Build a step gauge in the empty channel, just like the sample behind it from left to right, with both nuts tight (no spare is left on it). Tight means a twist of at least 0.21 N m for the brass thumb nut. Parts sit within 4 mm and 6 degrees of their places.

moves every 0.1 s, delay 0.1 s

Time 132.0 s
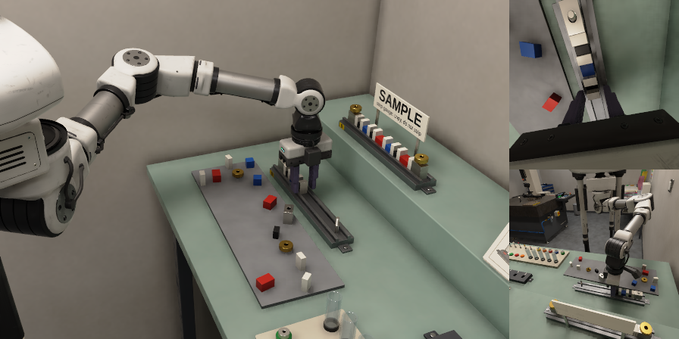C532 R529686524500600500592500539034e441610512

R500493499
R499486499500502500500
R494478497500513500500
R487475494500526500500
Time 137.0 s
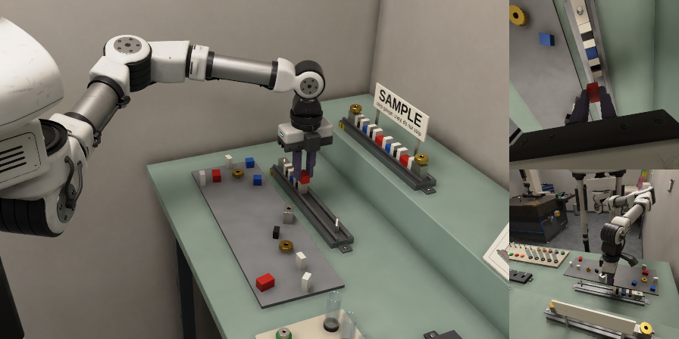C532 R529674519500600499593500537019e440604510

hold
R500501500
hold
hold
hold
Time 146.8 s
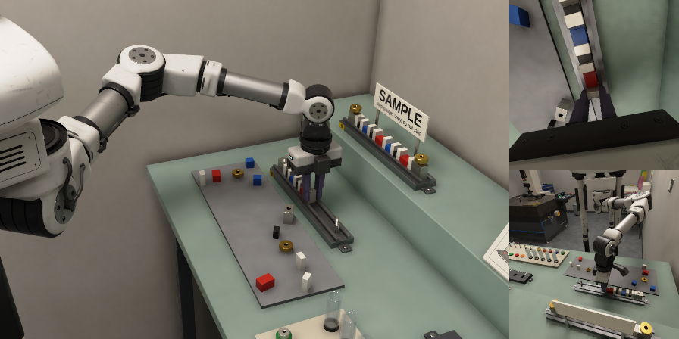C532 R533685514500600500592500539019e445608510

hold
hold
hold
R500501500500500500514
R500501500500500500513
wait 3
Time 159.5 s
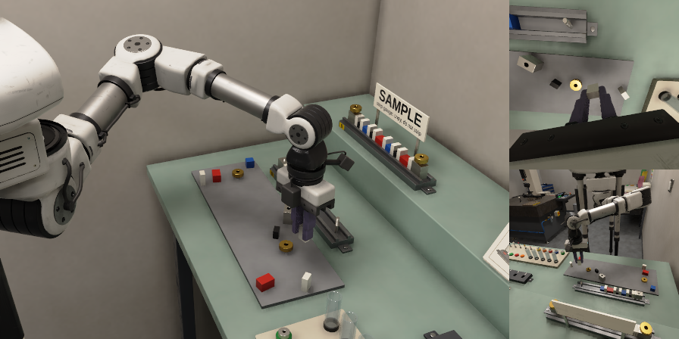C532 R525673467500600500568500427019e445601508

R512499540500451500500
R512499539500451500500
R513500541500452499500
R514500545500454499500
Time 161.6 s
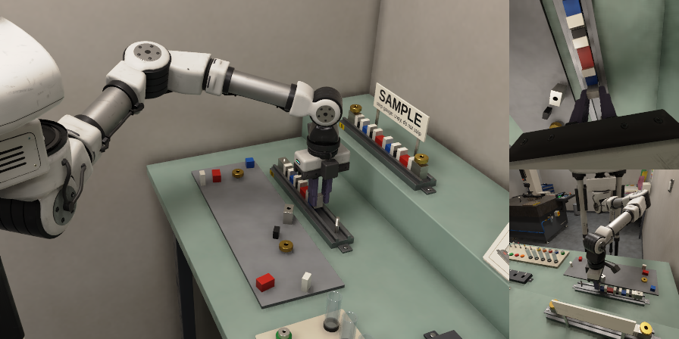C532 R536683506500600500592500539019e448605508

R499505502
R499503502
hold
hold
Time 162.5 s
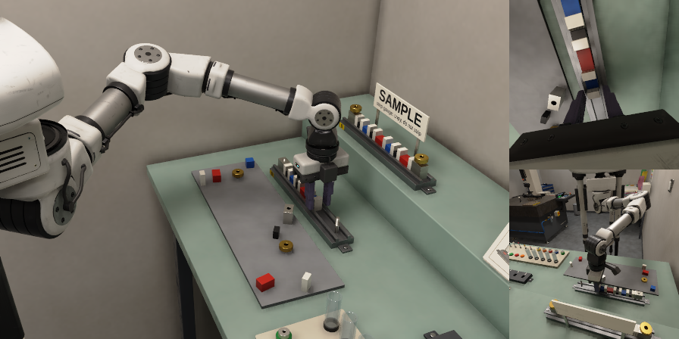C532 R536685507500600500592500539032e448607509

R500487500
R497480498500510500500
R492477494500528500500
R487481490500543500500
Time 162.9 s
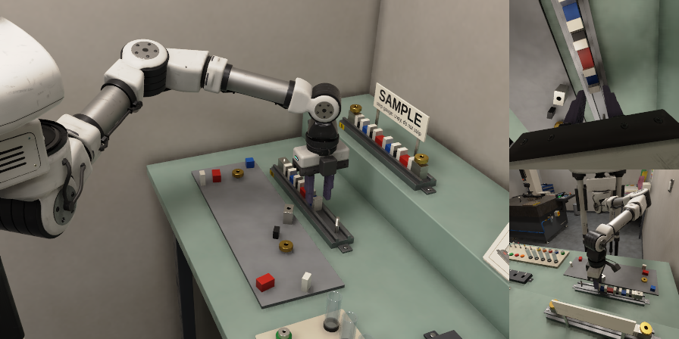C532 R535680506500600500595500530032e447605508

R485489487500549500500
R484495487501550501500
R485498487501550501500
R485499487500550500500
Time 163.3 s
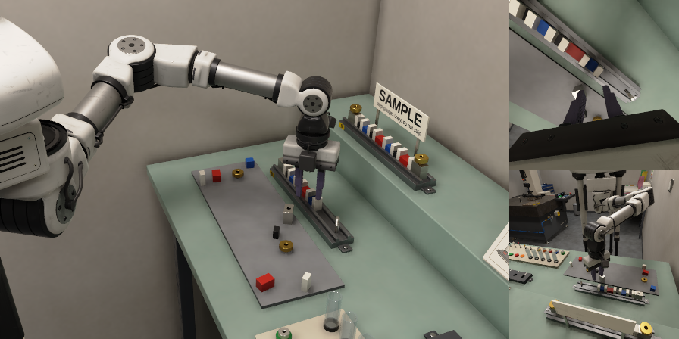C532 R529675501500600500593500463032e441603510

R485500488500549500500
R485500488500549500500
R485500488500550501500
R484501486500550501500
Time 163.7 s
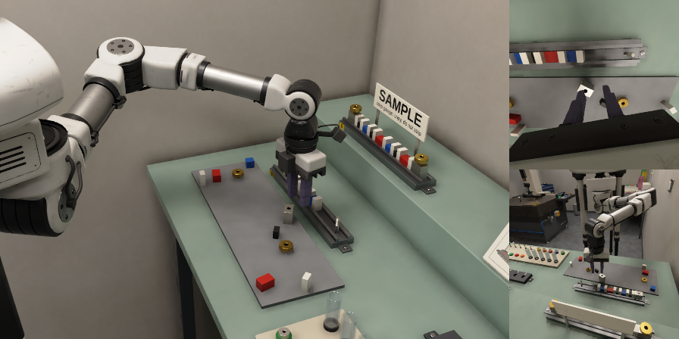C532 R523675496500600500548500412032e436605512

R482501485501550500500
R479503483500542500500e483508505
R476506481500528500500e483507504
R479509483500514501500e487506503
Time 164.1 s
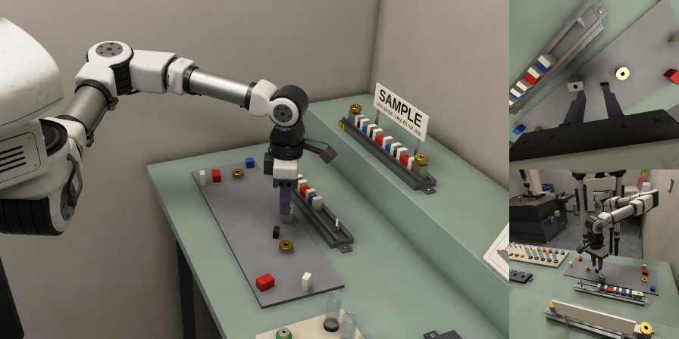C532 R516675490500600500487500401032e430607513

R487511489e493505502
R495510496e499504501
R499506499500500500500
hold
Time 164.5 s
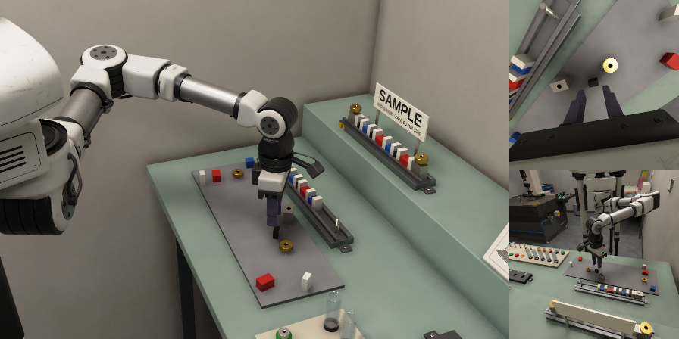C532 R511679486500600500479500402032e426609514

hold
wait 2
R500504501500499500500
R500510501500498500500
R501516501
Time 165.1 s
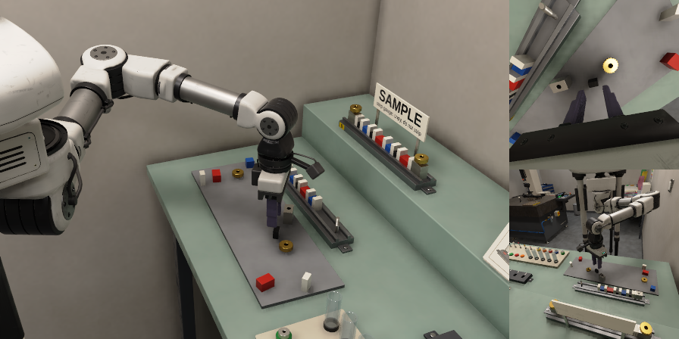C532 R511680486500600500479500402032e426609514

R501518500
R500515500
R499509500
R500504500
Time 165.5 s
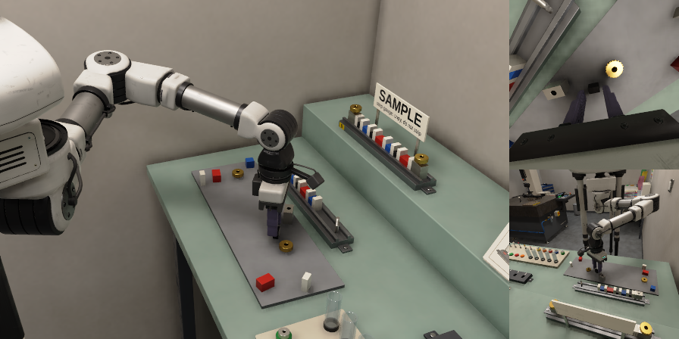C532 R511686486500600500481500402032e427612515

hold
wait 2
R500500500500500500479
hold
hold
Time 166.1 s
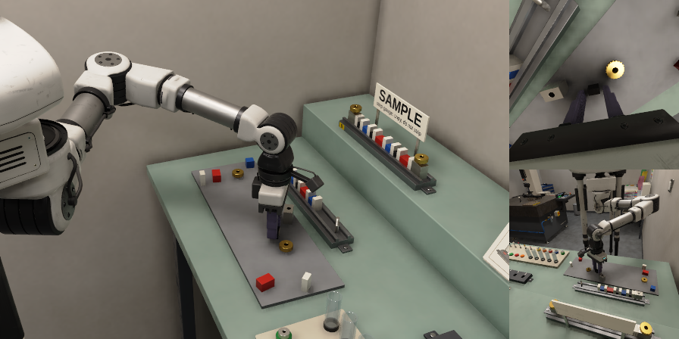C532 R511687486500600500480500402032e427613515

hold
hold
hold
R500496500
R500489500
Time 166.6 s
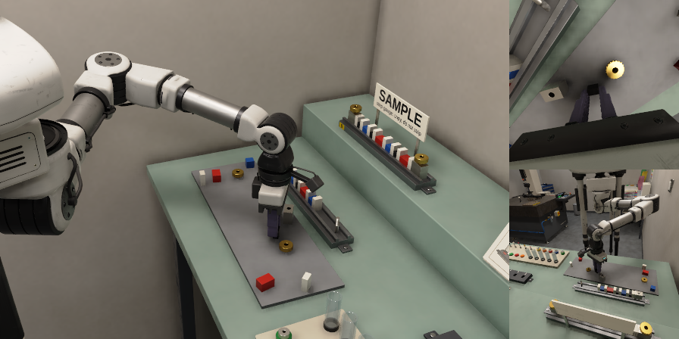C532 R511687486500600500480500402019e427613515

R501479500500496500500
R502470501499489500500
R505470504499478500500
R510478507500465500500
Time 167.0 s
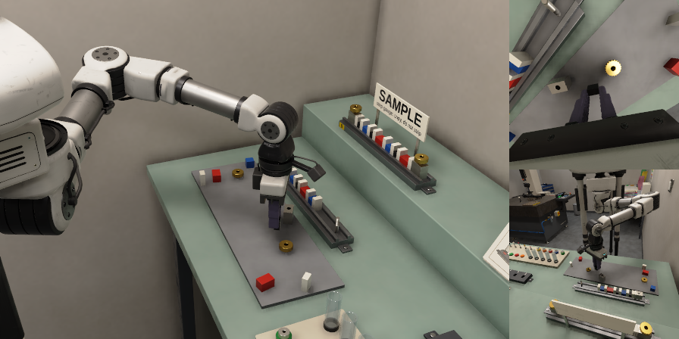C532 R512680486500600500487500401019e427609514

R514487509500457500500
R516493510500454500500
R516496510500454500500
R515498509500454499500
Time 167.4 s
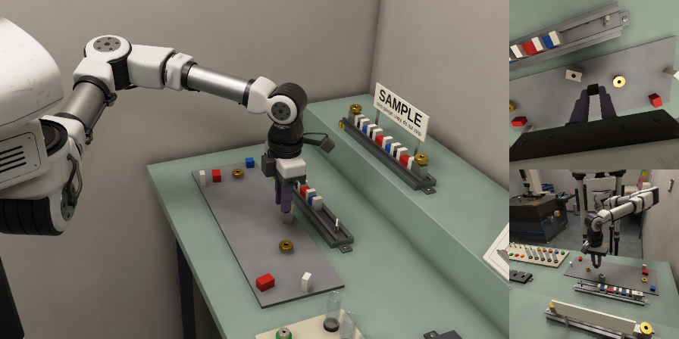C532 R517673490500600500541500409019e430604512

R515499509500455499500
R514500510500454500500
R515499510499454500500
R515500510500454499500
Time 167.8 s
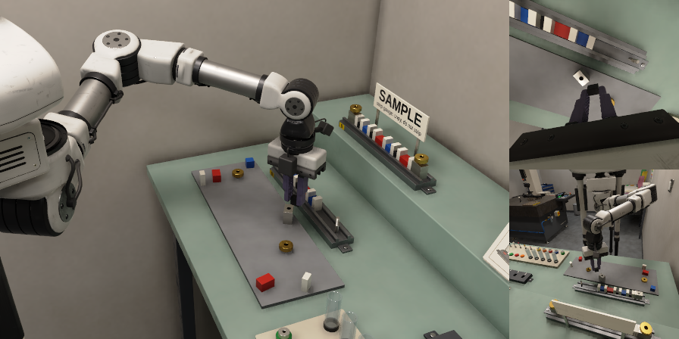C532 R523673493500600500587500451019e435600511

R517500510500455499500
R518500512500455500500e516499495
R521500513499461500500
R523503516500474500500
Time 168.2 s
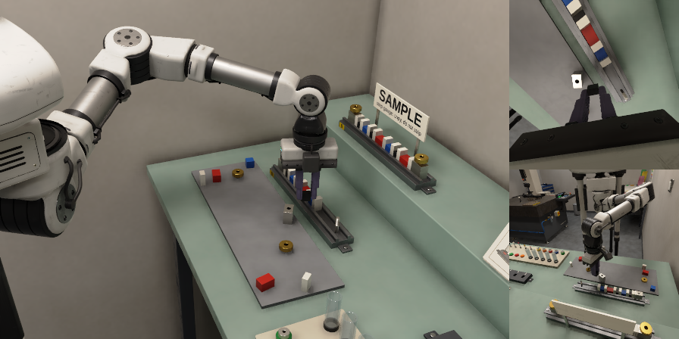C532 R529673498500600500599500514019e441599509

R521505514500487499500
R514507508500495499500
R506507504
R501504501501500500500
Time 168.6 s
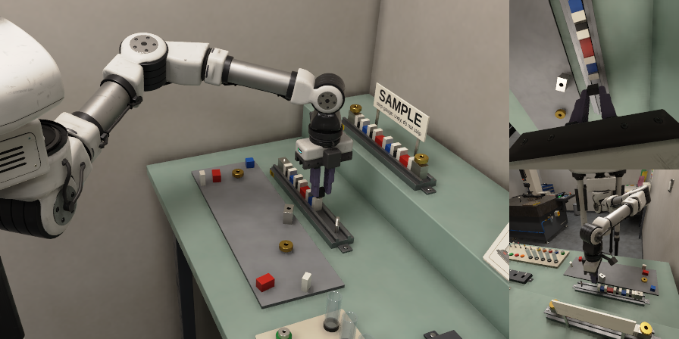C532 R537675503500600499592500538019e448601507

hold
hold
hold
hold
R501505500
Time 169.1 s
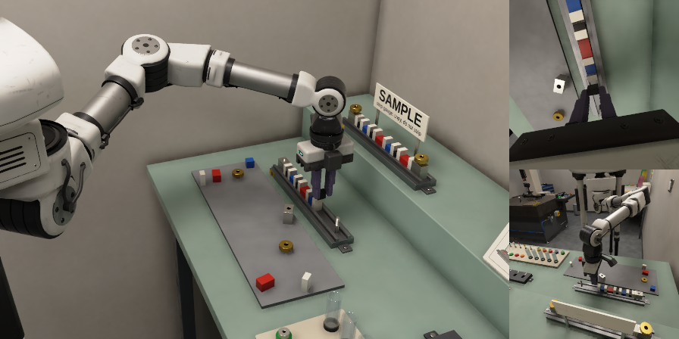C532 R537676503500600500592500538019e448602507

R501511500
R501517500
R501519500
R500517500
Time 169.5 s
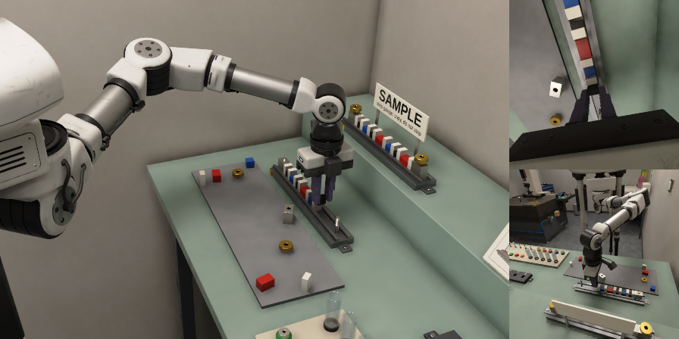C532 R538680503500600500592500538019e449603507

R500513500
R500508501
R499505502
R499503503
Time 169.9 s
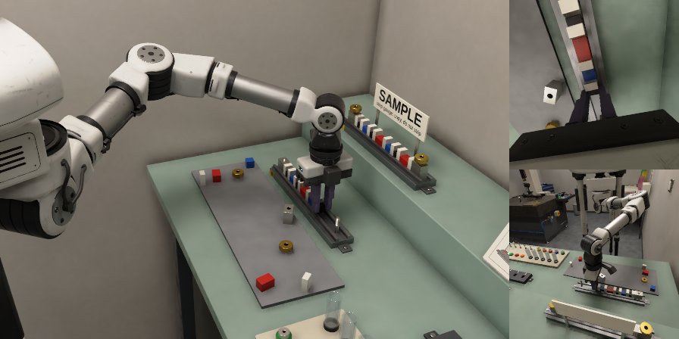C532 R538685503500600500592500538019e450606508

hold
hold
R500500500500499500515
R500500500500499500513
R500500500500500500500
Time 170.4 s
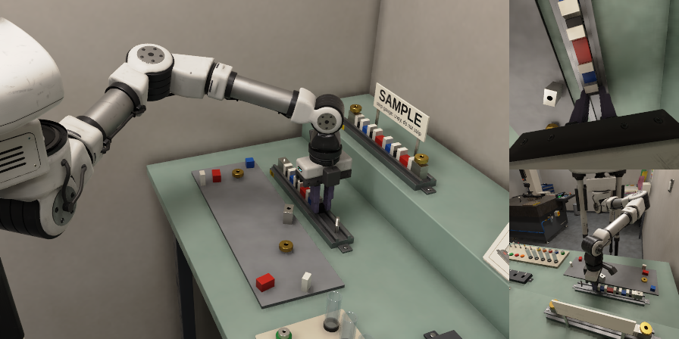C532 R537686504500600500592500538019e449607508

hold
R500499500
R500493500
R499485500500501500500
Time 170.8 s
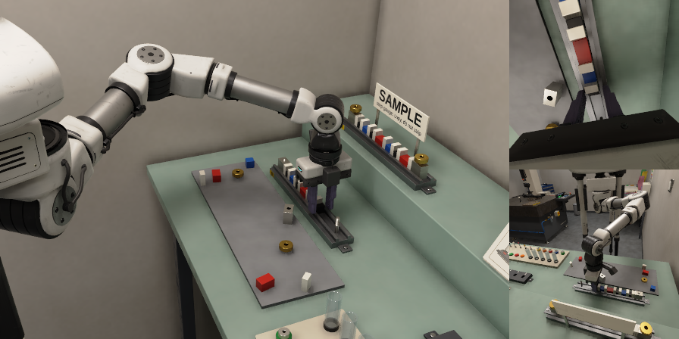C532 R537686504500600500592500538032e449607508

R491476504500507500500
R481473509500514500500
R467480516500524500500
R457491520500532501500
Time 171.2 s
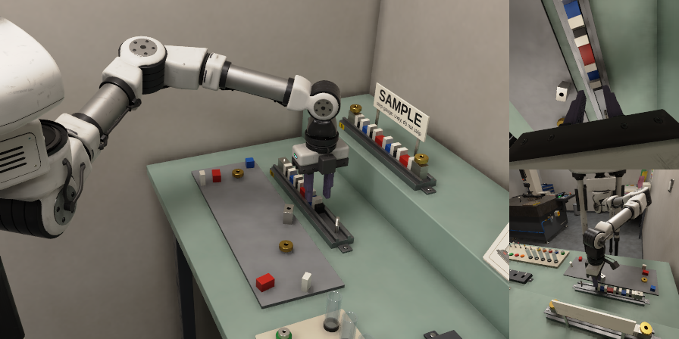C532 R534677505500600500596500530032e445602508

R450498523500539501500
R450500523500543501500
R450501523501546500500
R452501523501546500500
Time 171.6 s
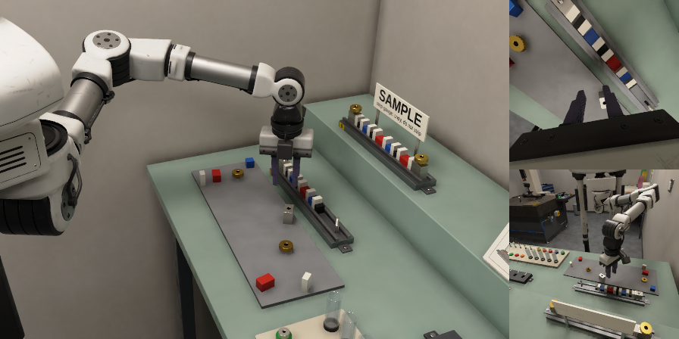C532 R515675514500600500598500479032e426602512

R451501523500546501500
R450500523500545501500
R448500524500544501500
R447500525500541501500
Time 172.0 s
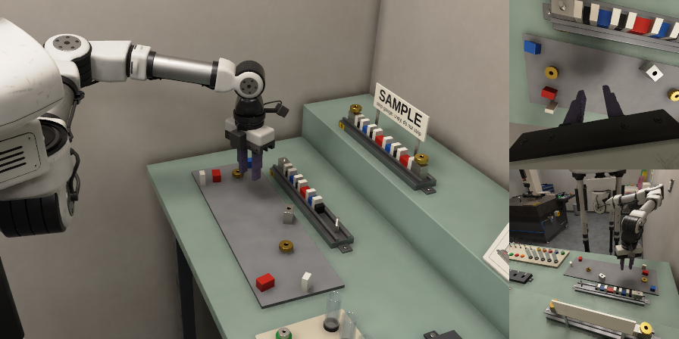C532 R495675523500600500565500424032e406604513

R452501523500531501500
R458502520500520500500
R466505516500510500500
R473508513
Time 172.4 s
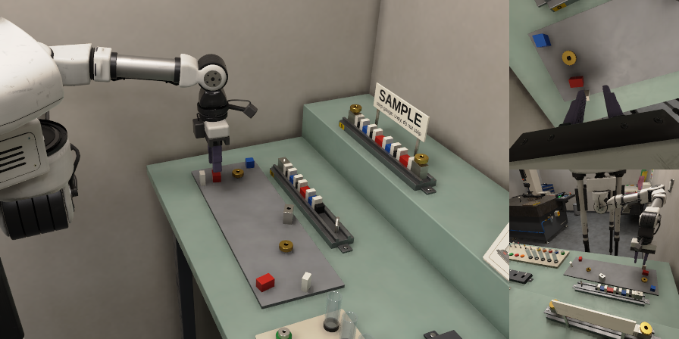C532 R476675532500600500526500403032e389607510

R484511507500501501500
R493511503
R498507501
hold
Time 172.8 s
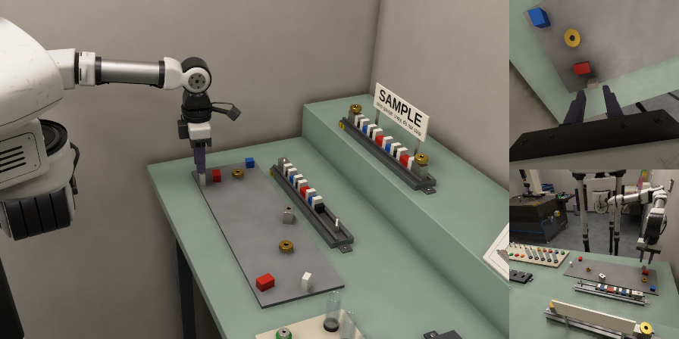C532 R468679536500600500522500402032e383609508

hold
hold
hold
R500504500
R500509500
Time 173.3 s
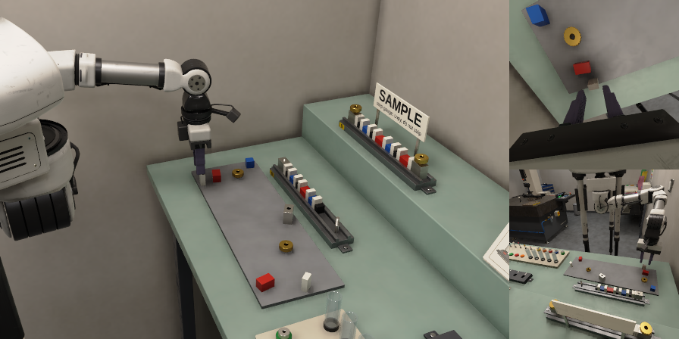C532 R468680536500600500522500403032e383609508

R500515500
R500517500
R500514500
R500508500
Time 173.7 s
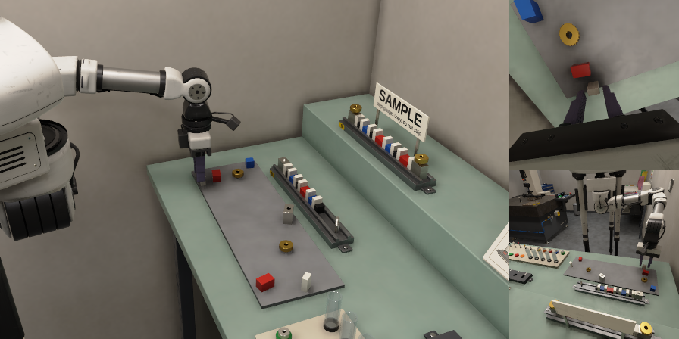C532 R468685536500600500522500403032e383611509

R500504500
hold
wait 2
R500500500500501500479
hold
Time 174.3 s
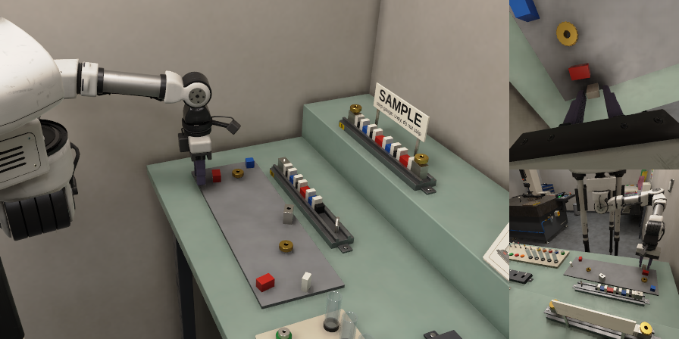C532 R468687536500600500522500403032e383612509

hold
hold
hold
hold
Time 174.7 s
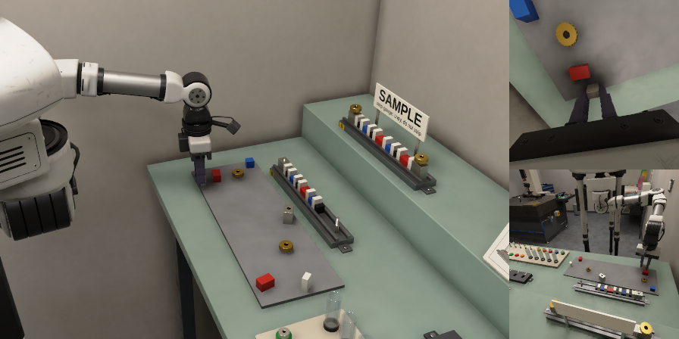C532 R468687536500600500522500402020e383612509

R500495500
R500488500
R502477499500498500500
R506466497500494500500
